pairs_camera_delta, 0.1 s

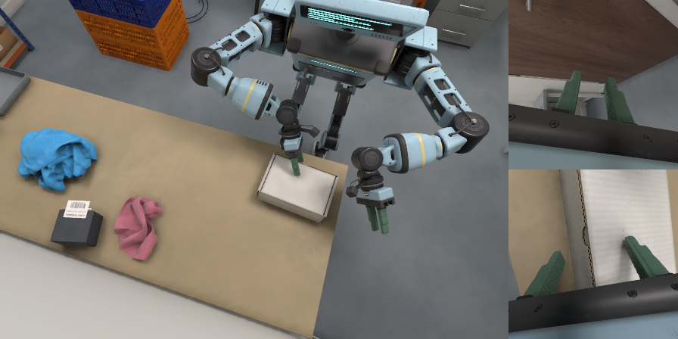R 163 -15 1112, 25 84 47, -25 53 -81, 83. L 369 171 896, 22 97 8, -29 -1 96, 32. Base. Camera 1848, 1 -40 -92

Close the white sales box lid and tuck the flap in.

R: position x=+1 y=+2 z=+7 rotation rx=+0.3 ry=+0.0 rz=+0.0 grip=-1 | L: position x=+0 y=+0 z=+0 rotation rx=-0.1 ry=-0.2 rz=+0.2
